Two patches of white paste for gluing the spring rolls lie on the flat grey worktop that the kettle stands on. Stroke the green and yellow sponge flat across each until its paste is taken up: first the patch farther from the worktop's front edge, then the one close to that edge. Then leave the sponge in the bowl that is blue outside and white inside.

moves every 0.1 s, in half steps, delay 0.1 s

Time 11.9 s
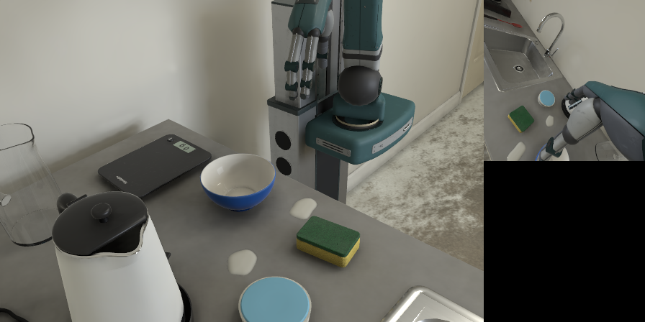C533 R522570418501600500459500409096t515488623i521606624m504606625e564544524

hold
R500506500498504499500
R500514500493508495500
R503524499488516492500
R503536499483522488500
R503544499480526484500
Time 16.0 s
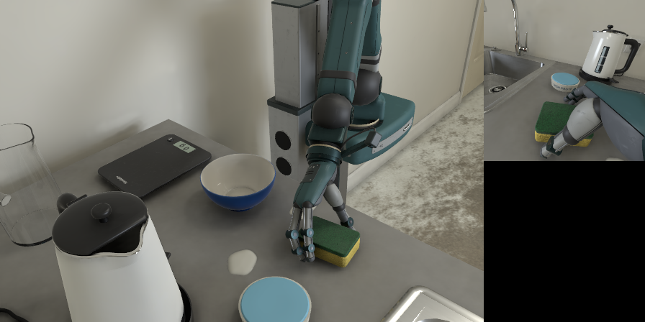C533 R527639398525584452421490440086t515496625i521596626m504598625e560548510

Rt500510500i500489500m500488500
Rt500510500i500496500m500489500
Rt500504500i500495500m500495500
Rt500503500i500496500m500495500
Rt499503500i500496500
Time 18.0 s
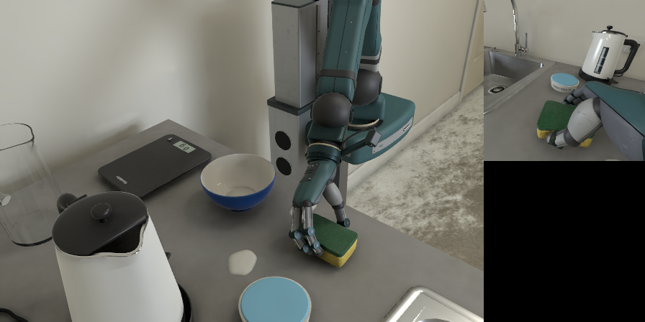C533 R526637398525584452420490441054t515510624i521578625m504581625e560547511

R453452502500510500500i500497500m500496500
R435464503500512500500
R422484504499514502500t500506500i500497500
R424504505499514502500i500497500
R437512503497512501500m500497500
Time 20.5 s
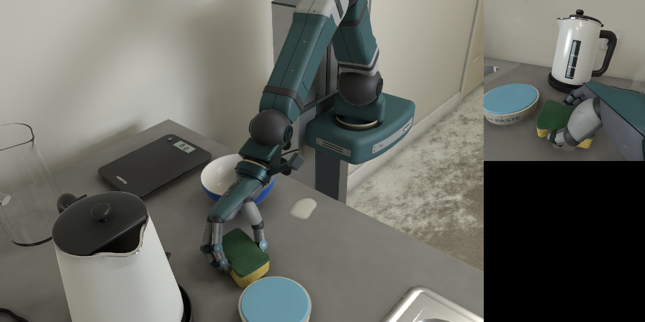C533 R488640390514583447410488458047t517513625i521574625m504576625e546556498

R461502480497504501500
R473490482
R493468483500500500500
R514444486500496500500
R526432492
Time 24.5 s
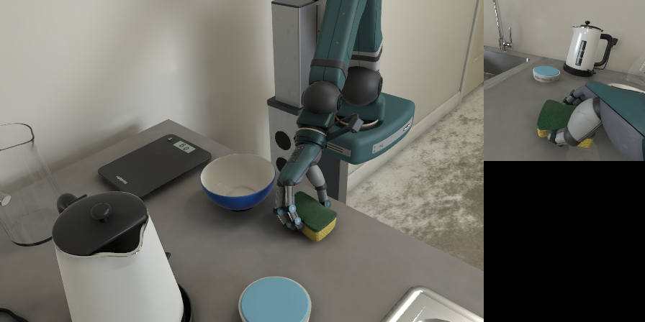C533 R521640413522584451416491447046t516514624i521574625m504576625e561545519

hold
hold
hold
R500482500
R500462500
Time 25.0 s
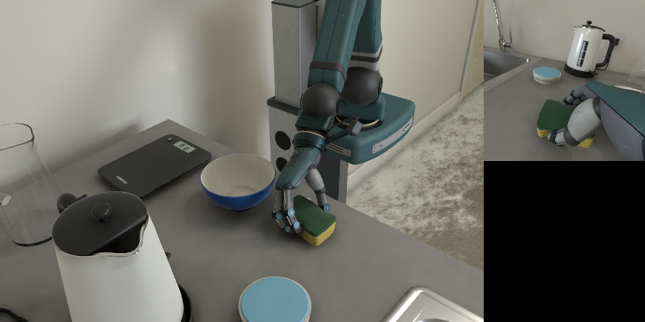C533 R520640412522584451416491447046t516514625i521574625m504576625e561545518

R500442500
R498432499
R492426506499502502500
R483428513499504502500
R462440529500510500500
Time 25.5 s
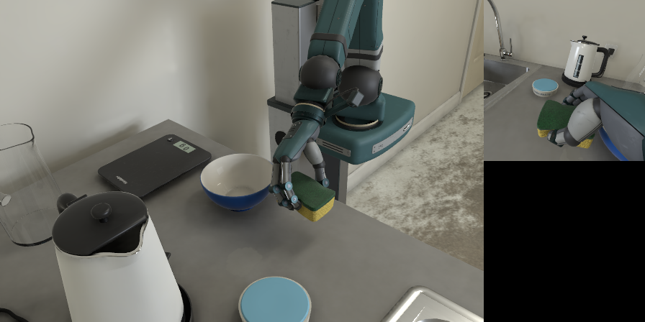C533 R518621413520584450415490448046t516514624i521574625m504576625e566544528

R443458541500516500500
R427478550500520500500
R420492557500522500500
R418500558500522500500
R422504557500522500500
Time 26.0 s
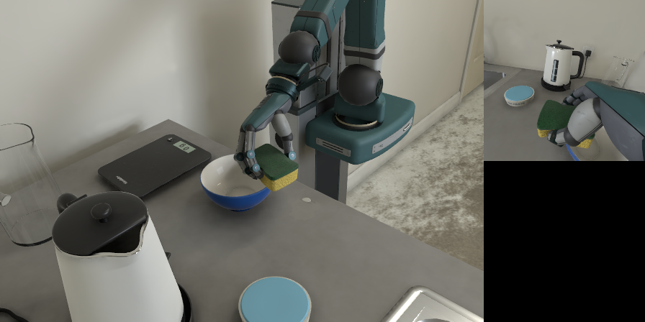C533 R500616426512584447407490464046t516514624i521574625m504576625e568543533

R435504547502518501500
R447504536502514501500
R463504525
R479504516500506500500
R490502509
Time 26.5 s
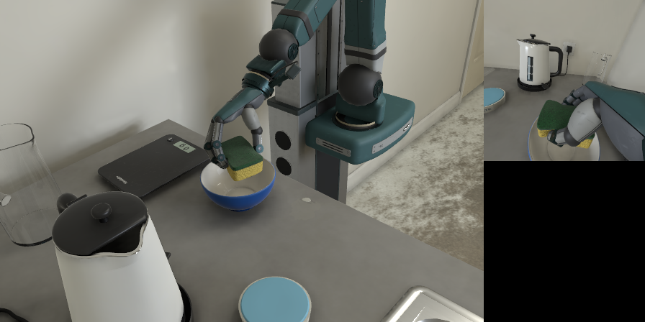C533 R489617434506584447404491474046t516514624i521574625m504576625e567543533

hold
hold
hold
R519500490500494500500
R543500481500490500500
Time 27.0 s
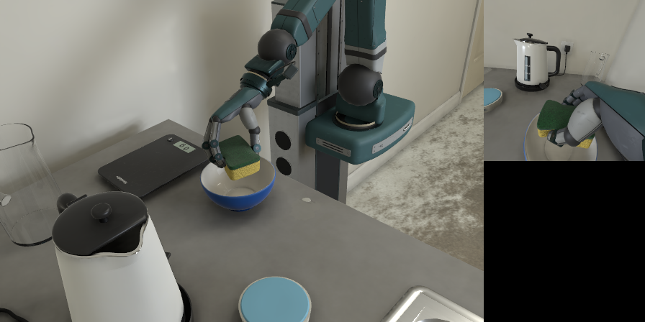C533 R489617434506584446404491474046t516514624i521574625m504576625e567543533

R574500484500484500500
R596500492500482500500
R611498499500478500500
R612500502503478499500
R607504504503478499500
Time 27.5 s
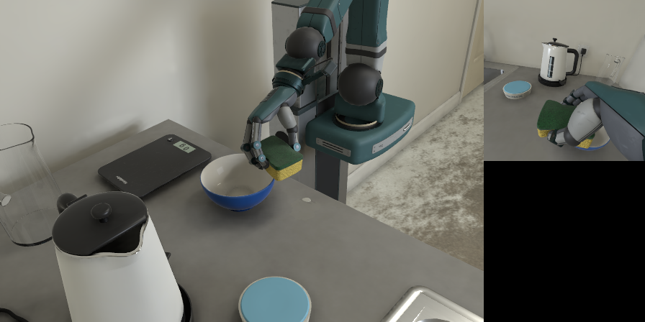C533 R511617432514584448409490460046t516514624i521574625m504576625e573544540

R594510506501480498500
R565530508501488498500
R536550511501494498500
R515560512
R506558513501500498500
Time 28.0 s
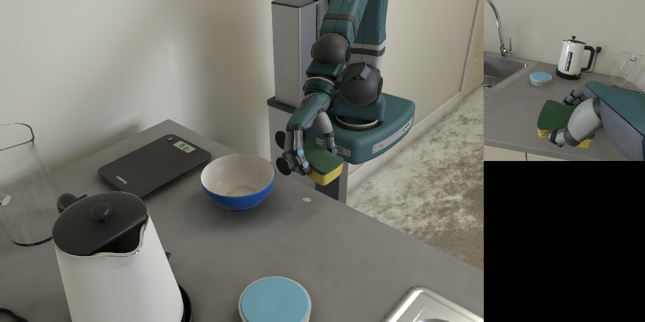C533 R527624435520585451414491450046t516514624i521574625m504576625e576545548

R501544509
R500528506
R499524504
R499528502500500500500
R498534499
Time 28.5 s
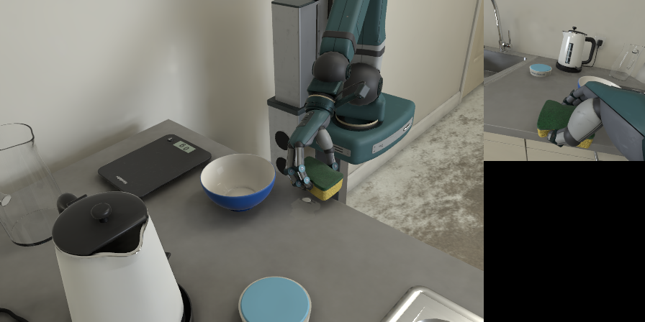C533 R528634437520585451414492450046t516514624i521574625m504576625e574544544

R499534497
R496524486
R492508469500498500500
R489502460
R488502457500498500500
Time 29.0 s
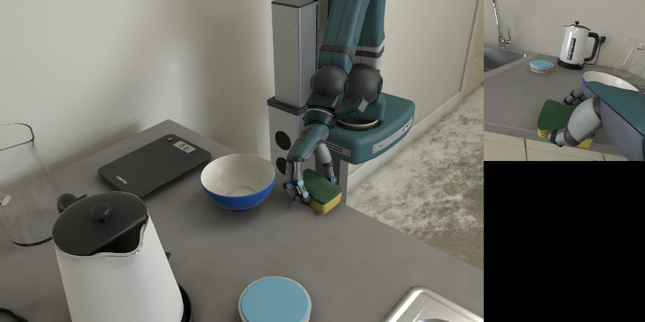C533 R526640431521585451414492449046t516514624i521574625m504576625e569543535

R488502457
R488502455497498501500
R489502458
R492498463
R494476476500498500500
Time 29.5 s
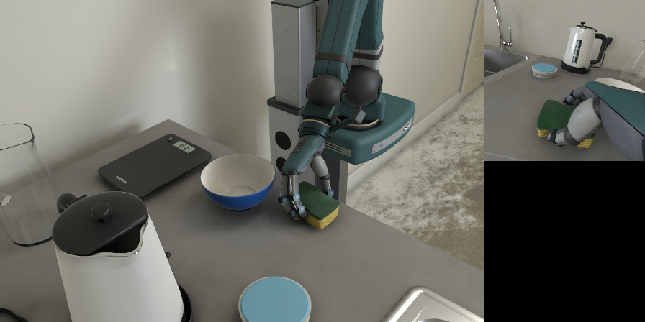C533 R523640421521584451415491448046t516514624i521574625m504576625e565544526

R497450490
R500428500
R495420502498502499500
R478422509500506500500
R457428519500510500500
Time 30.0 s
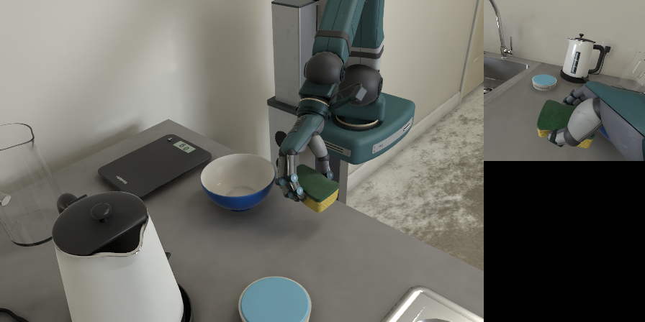C533 R522624420521584450415491449046t516514624i521574625m504576625e568543532

R434452530500516500500
R413476537500522500500
R401492541500524500500
R402500544499524502500
R414504539499520502500
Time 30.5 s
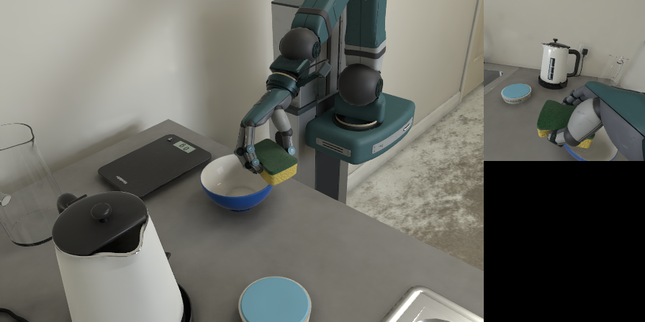C533 R500616429511584447407491466046t516514624i521574625m504576625e569543535

R427506533499518502500
R450506522500512500500
R469504515
hold
hold
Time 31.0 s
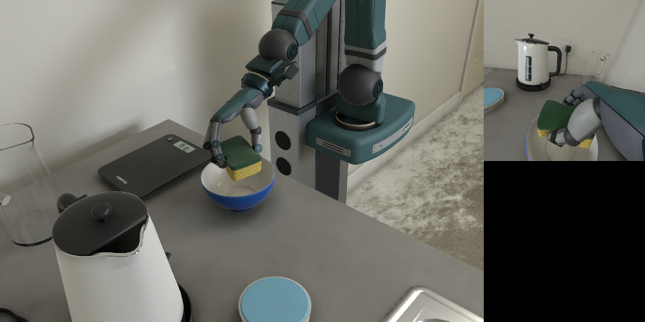C533 R489617434506584447404491474046t516514624i521574625m504576625e567543533

R497500501500500500500
hold
hold
hold
R502516501
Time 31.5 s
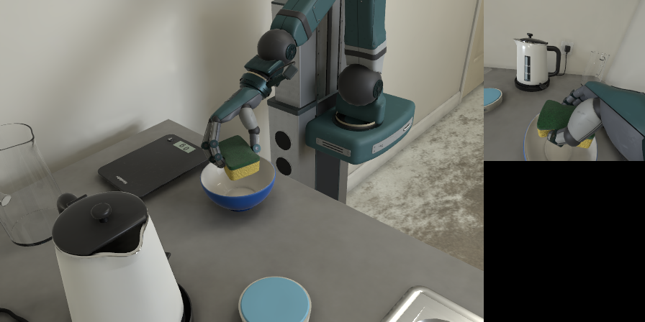C533 R488617434506584447404491474046t516514624i521574625m504576625e567543533

R502534501
R500546500
R500548500
R501546503
R501542503
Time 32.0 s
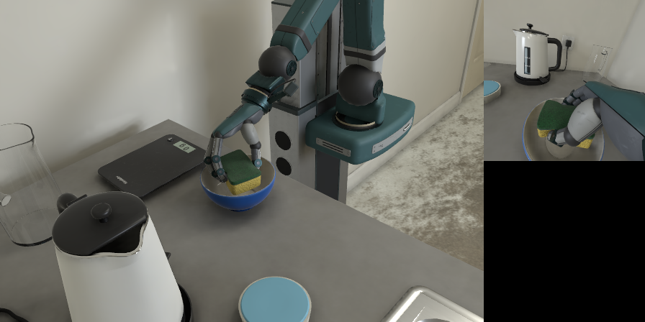C533 R489628434506584447404491474046t516514624i521574625m504576625e564544529

R500532500
R500520500
hold
hold
hold
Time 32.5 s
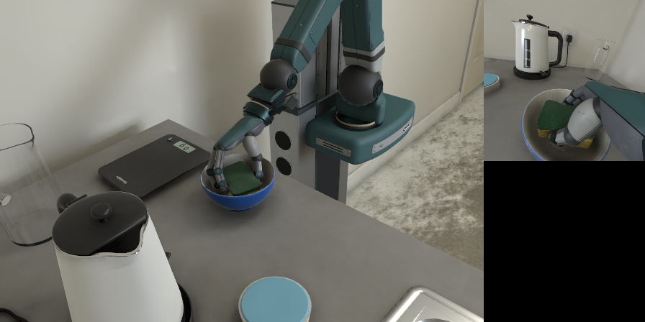C533 R489632435506584447404491474046t516514624i521574625m504576625e562544527

Rt500505500i500499500m500499500
R500500500t499499500i500506501m500505501
Rt499492500i500513501m500511500
Rt500491500i500513500m500511500
Rt500492499i500510499m500509499
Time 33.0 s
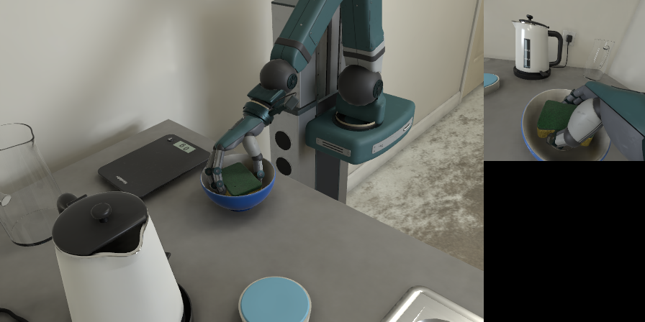C533 R489632434506584447404491474065t515506625i521586626m504587626e562544527

Ri500504500
Rt500499500i500501500m500501500
hold
hold
hold
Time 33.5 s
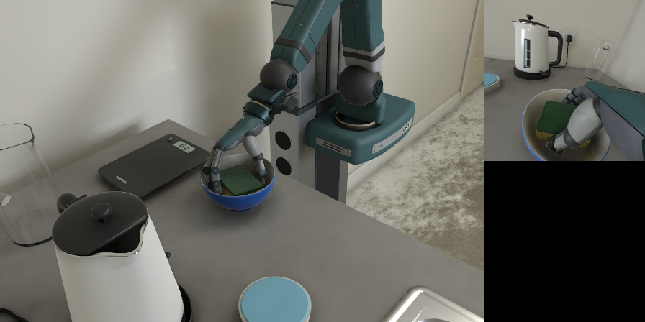C533 R489632434506584447404491474073t515503624i521590626m504591625e562544527

R499482504t500488500i500512500m500512500
R499462508500502500500t500485499i500515499m500516500
R500444513t500488498i500511498
R499436515500502500500
R500428517501500503500
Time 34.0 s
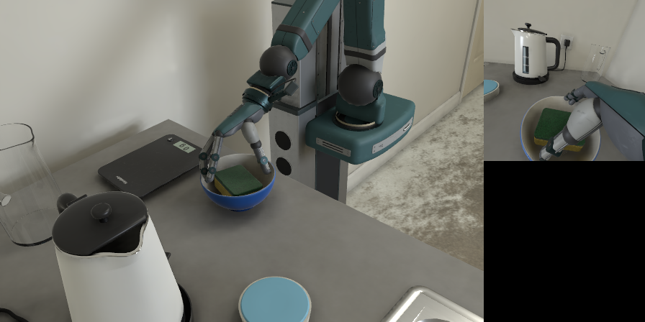C533 R488622437505584446403490476096t515488623i521604625m504606625e567543533

R506424519501500504500
R511418523502496507500
R517414525503494510500
R517426523503494510500
R515442518501494509500
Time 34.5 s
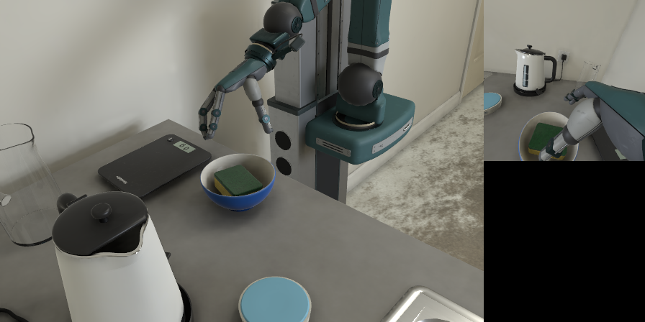C533 R491601443501585448405484472096t515488623i521603625m504606625e577544543

R511464510502496507500
R507478505
hold
R500498500
hold
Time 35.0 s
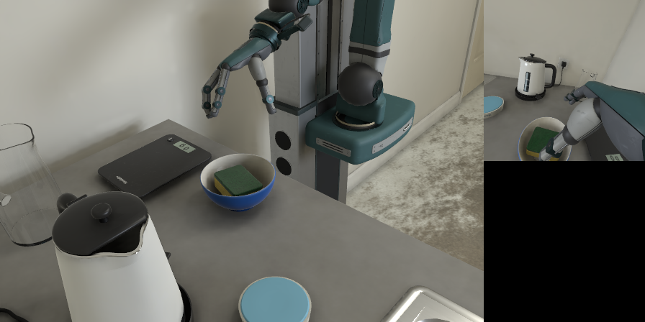C533 R493596444500586449406482471096t515488623i521603625m504606625e579545546

hold
hold
hold
hold
hold
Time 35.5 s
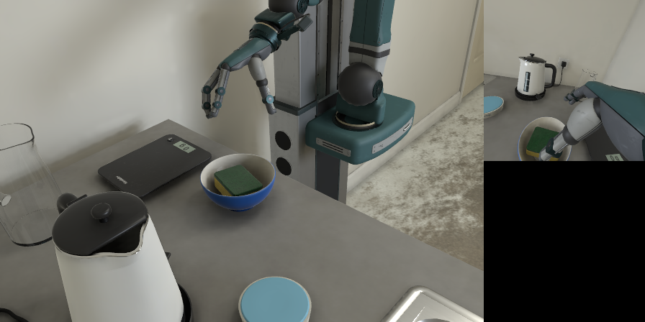C533 R493596444500586449406482471096t515488623i521603625m504606625e579545546

hold
hold
hold
hold
hold
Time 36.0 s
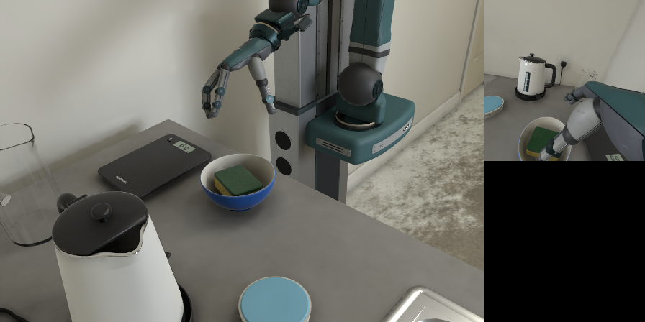C533 R493596444500586449406482471096t515488623i521603625m504606625e579545546

hold
hold
hold
hold
hold
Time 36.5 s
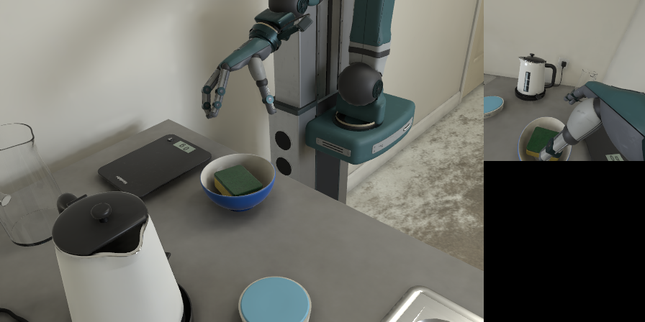C533 R493596444500586449406482471096t515488623i521603625m504606625e579545546

done
